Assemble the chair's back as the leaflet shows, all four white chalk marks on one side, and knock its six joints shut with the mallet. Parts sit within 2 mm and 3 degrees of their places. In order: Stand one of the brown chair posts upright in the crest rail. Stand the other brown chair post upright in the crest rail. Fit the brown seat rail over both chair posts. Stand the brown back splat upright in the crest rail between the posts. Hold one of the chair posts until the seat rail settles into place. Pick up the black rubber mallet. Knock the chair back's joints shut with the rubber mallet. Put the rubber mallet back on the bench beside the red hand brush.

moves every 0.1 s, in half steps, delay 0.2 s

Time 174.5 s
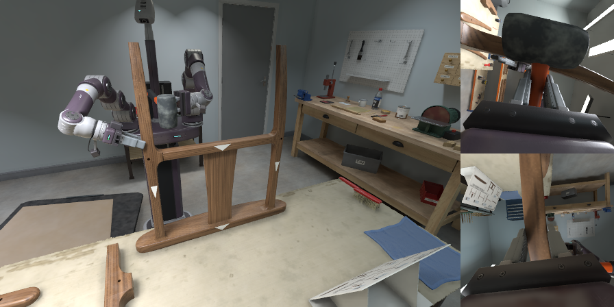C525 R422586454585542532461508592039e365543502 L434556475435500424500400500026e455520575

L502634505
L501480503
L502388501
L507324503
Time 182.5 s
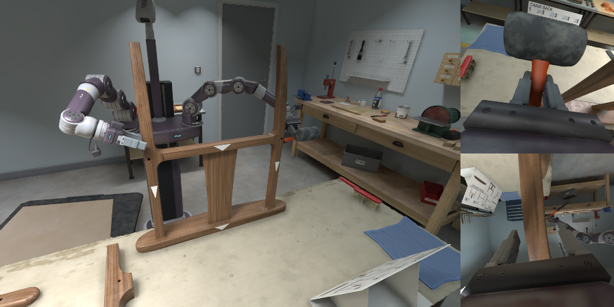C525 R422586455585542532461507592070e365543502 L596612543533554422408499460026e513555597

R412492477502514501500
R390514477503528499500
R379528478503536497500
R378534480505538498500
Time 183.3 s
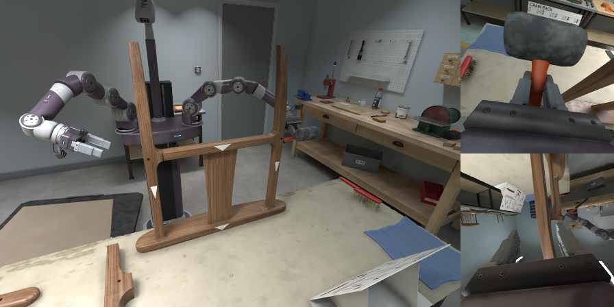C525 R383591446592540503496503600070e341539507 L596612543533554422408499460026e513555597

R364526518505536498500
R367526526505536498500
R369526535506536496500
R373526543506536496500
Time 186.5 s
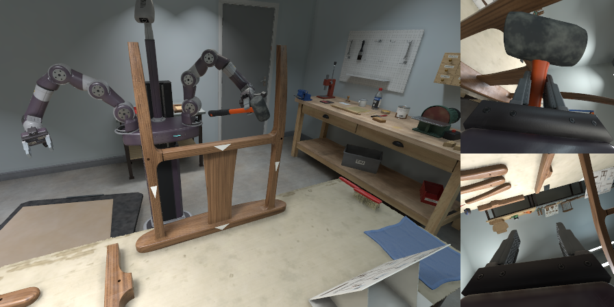C525 R297613485558536427581486557070e302538545 L521573538493523403463409481026e471518601

L382496445484514543500
L353518457487518540500
L343524461489522541500
L344526463489522541500
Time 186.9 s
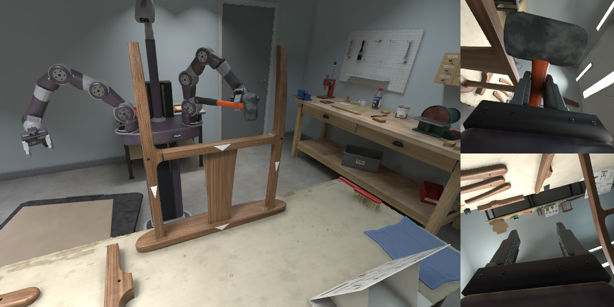C525 R297613485557537427581486557070e302538545 L502567523482506402495400494026e464517597

L346526464489522541500
L346528464492522540500
L346526464492522540500
L344528463491522542500
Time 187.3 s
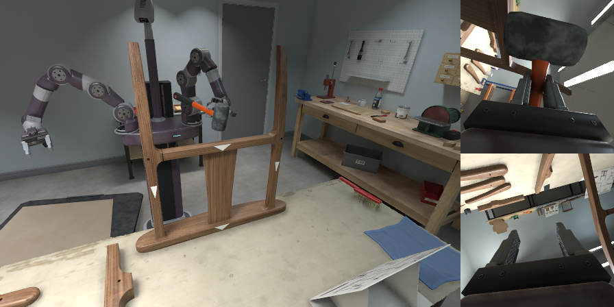C525 R297613485558536427581486557070e302538545 L469573513469491405524403501026e461520590

L347528465492522540500
L349528466492522540500
Re502500501 L351528467490520539500e417564384
Re502502501 L350528464490520539500e397574415
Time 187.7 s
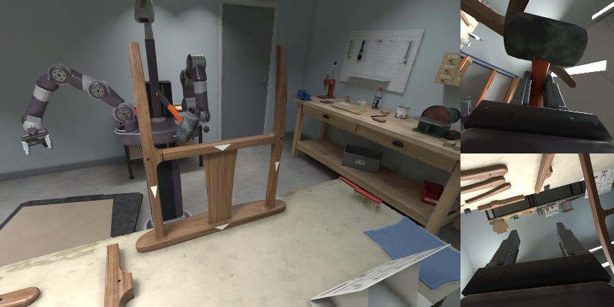C525 R297613485557536427581486557070e302537545 L437579504461475411552414502026e452530571

Re498502499 L353524461492518540500e391580466
Re498498499 L370506453496508544500e397568506
Re498496499 L394488442504494547500e408544513
L411476423507486549500
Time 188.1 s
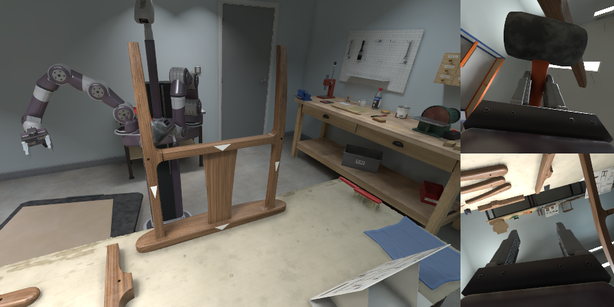C525 R297613485557537427581486557070e303537545 L406584494462457418575434500026e430545560

L419474404510480548500
L428478393509474545500
L436484390507470544500
L453502393506468542500
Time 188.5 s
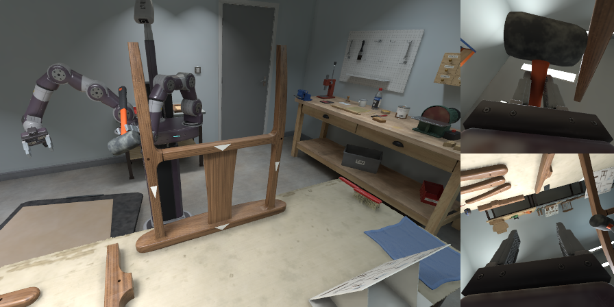C525 R297613485557536427581486557070e302537545 L387580475490454412593464508026e412552558

L467520399505468539500
L484534421502472531500
L502538449501478524500
L551526493498488514500
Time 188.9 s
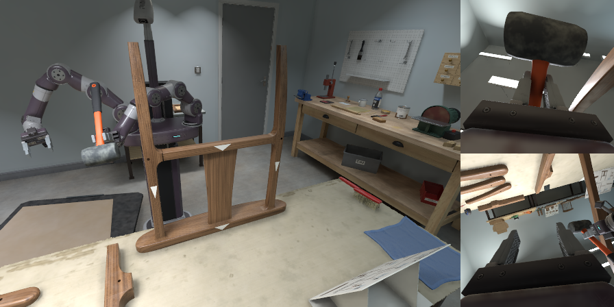C525 R296613485557536427581486557070e303537545 L378582452527460412594492532026e399573548

L602504537
L632492559
L633492561
L582494537
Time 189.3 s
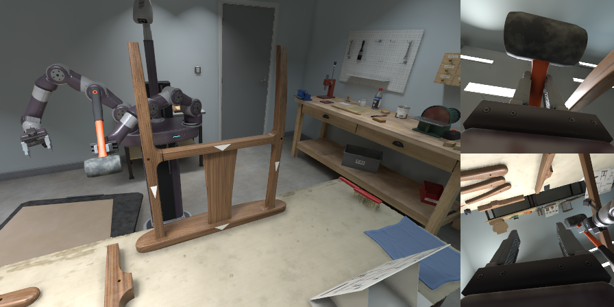C525 R297613485558536427581486557070e303537545 L391588452536463414592500538026e406567549

L517494507
L493502495
L493500497
L498494499
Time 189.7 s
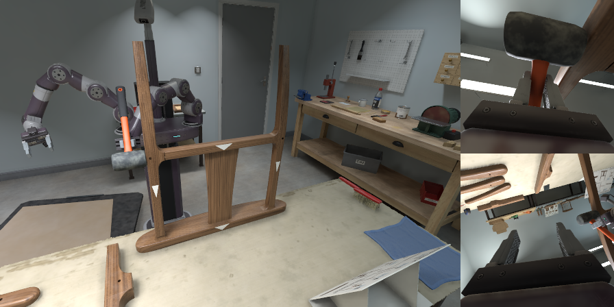C525 R296613485558536427581486557070e302537545 L403588457536463414592501539026e410563550

L494492499
L475494493
L454496485
L462496488
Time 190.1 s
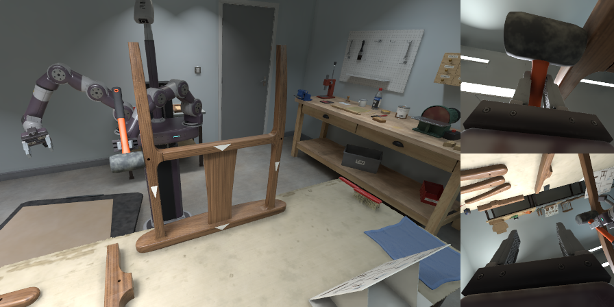C525 R297613485558536427581486557070e302537545 L402587456537463415592500540026e408565549

L484494497
L501494503
hold
L501496503
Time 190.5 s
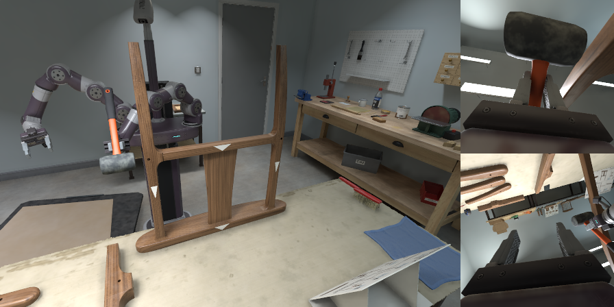C525 R296613485558536427581486557070e302537545 L395588453537463415592500540026e405568549

L478498495
L454504491500502500500
L449520508509508508500
L458538536523514517500
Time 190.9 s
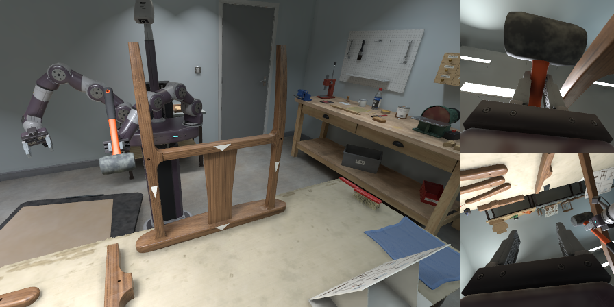C525 R297613485558536427581486557070e302537545 L393588452537463415592500540026e403571548

L490552568534514523500
L530562587538510527500
L569570593538502529500
L595574593537494531500
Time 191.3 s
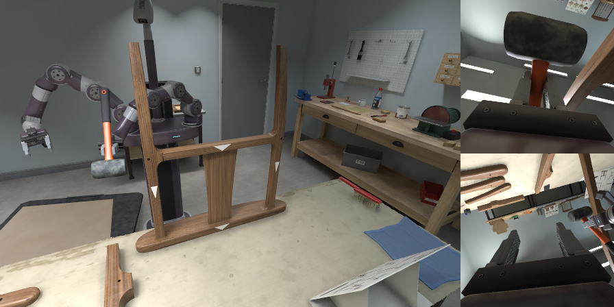C525 R296613485558536427581486557070e302537545 L386598461532486406595506531026e403559557

L614572588535486530500
L625568584533480529500
L628564581529474530500
L628560581526468531500
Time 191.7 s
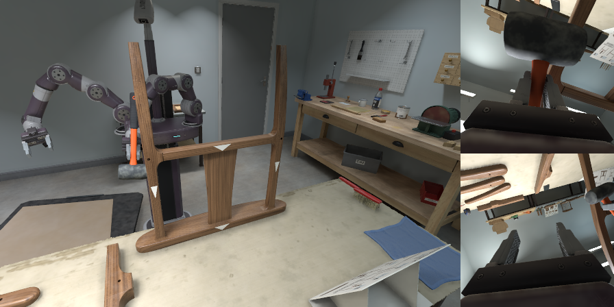C525 R297613485558536427581486557070e302537545 L406615481534521408591519538026e414546566

L628558583523464532500
L625556584520462530500
L617554583518458529500
L609550580517456531500
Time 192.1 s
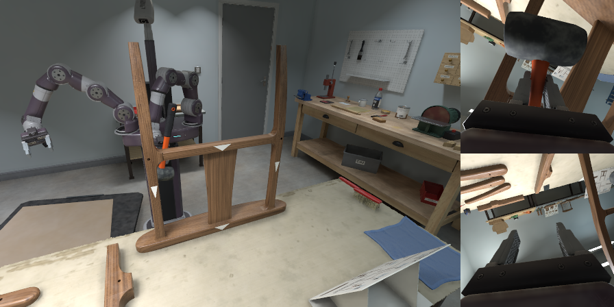C525 R297613485558536427581486557070e302537545 L433628498544547424573530561026e425540570

L599544578513454532500
L590540574510454533500
Re500502500 L577538564505456533500e541492491
L566534550500458535500e540494489
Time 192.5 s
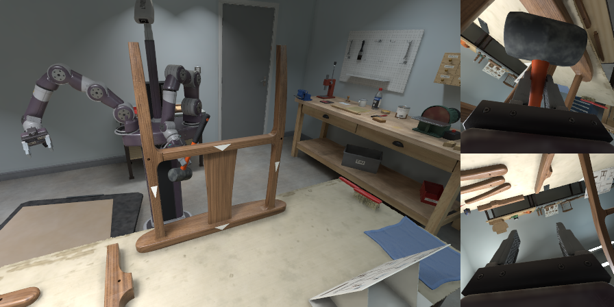C525 R297613485558536427581486557070e302537545 L454639513550567445542537583026e435537572

L547528527493464536500e540498493
L529520504484472541500e540500502
Re500502500 L514516493481476544500e537506509
Re498500499 L510514491483476545500e533510519
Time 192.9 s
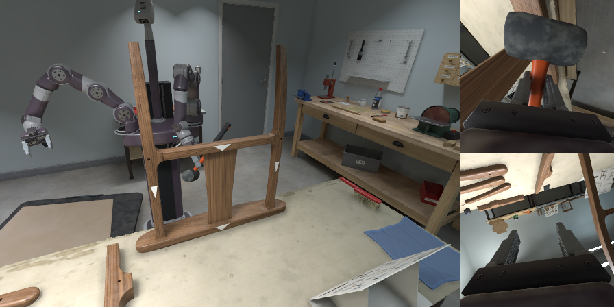C525 R297613485558536427581486557070e302538545 L466647521543579456506546589026e444537571

Re496500498 L514512497488474543500e531514520
Re496500498 L521514507493470543500e529518523
Re498498499 L539518521499462537500e532518518
Re499500497 L558518532504456530500e531518513
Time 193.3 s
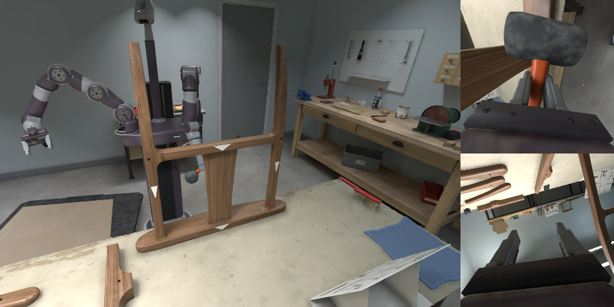C525 R297613485558536427581486557070e302537545 L469651519523585453473552581026e451540576

L576518541508452523500e536514502
L589518547510450517500e547506487
Re500498500 L597518553511448516500e557502479
L600518556511448516500
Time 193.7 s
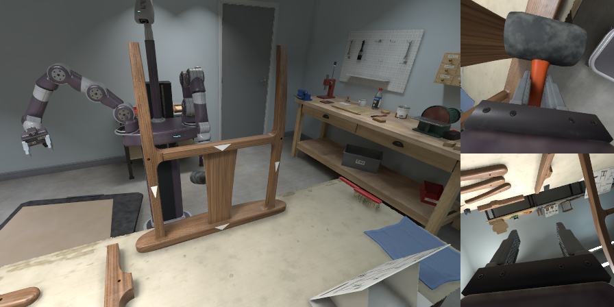C525 R297613485558536427581486557070e302537545 L482656526518591463438540568026e459543577

L604520562509448515500
L609520566508446512500
L610522573508446512500e579518499
Re502502501 L613524577508446512500e575528513
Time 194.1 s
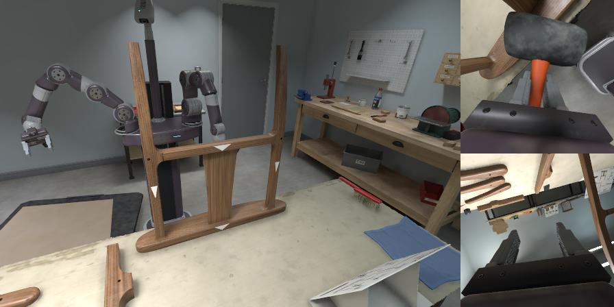C525 R297613485558536427581486557070e302537544 L503661538518596478413526541026e473545575

L617526583506446511500e579534523
L618526590503448508500
L614532588498450510500
L613534581491450511500
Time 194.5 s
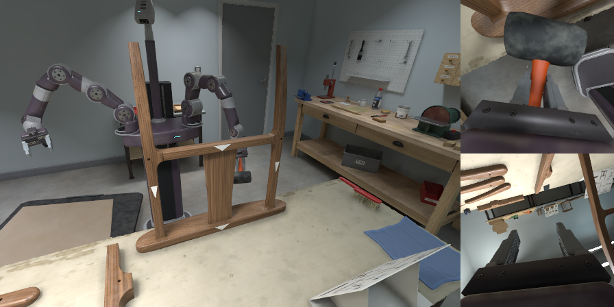C525 R297613485558536427581486557070e302537545 L527668555515598490401516504026e490553580

L614534564479454508500
L616532545469458502500
L619526532463462495500
L621518523459466489500
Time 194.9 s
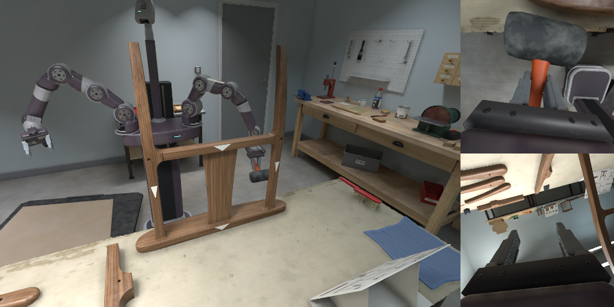C525 R297613485558536427581486557070e302537545 L551676570511598484405505468026e506566591

L610508517463470484500
L590500515470476485500
L553494508483488488500
L519494502494496493500
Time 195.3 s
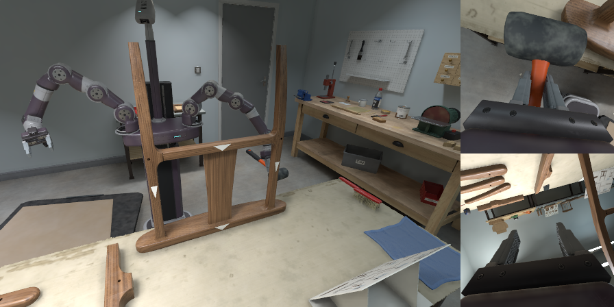C525 R297613485558536427581486557070e302537545 L575681575524590462416499446026e512582601

hold
hold
L500492500
hold
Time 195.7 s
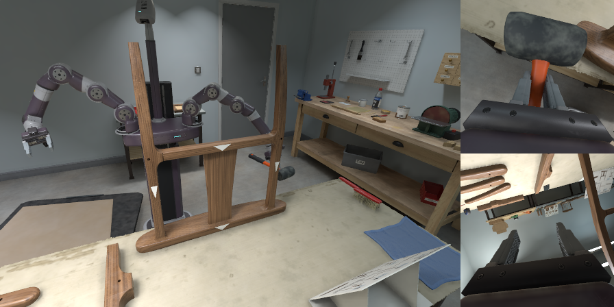C525 R297613485558536427581486557070e302537545 L580681576528587459418500443026e513584602

B501501499
B503507497
B507515494
B511524490
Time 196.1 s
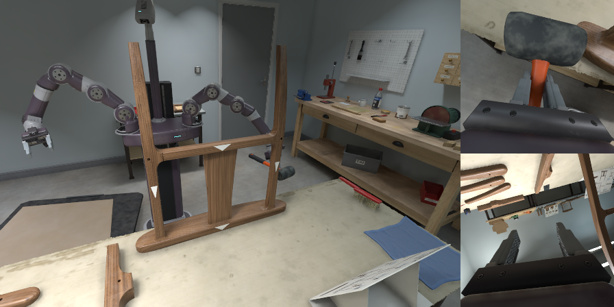C525 R297613485557536427581486557070e303537545 L580680575528587459418500443026e514584602

R508496501500500500500 B516533487
B520541484
B523547482
B525552479
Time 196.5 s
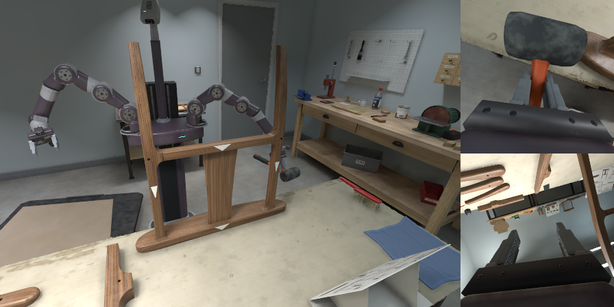C525 R306613488555536425583486554070e316537548 L592680569527587458416500446026e529584596

B528557477
B530560475
B531562475
B530563475
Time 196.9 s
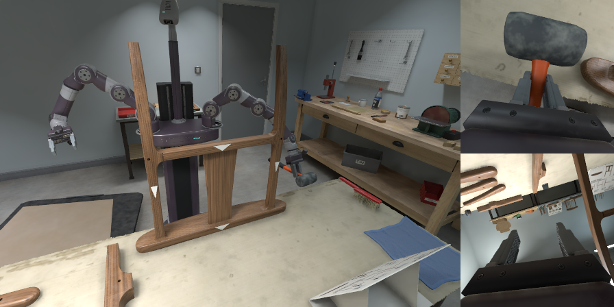C525 R324613492550536422586486549070e339537551 L615680555524587456412500452026e554584586

B530561475
B529560476
B528556477
B525551479
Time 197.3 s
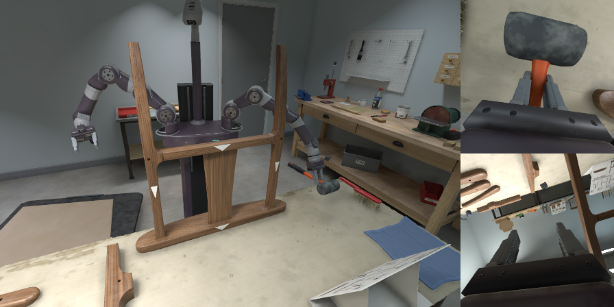C525 R347612496544536418590486542070e364537554 L641681536521587455409500458026e582584572

B522545482
B518539485
B515530488
B510521491
